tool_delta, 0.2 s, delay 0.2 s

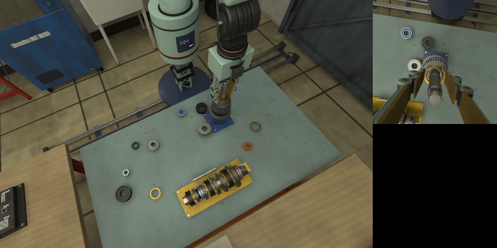R 108 647 449, 0 100 1, 89 0 46, 56. Camera 1618, -7 90 44, 100 7 0

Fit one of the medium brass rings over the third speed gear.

R500500519500500500489
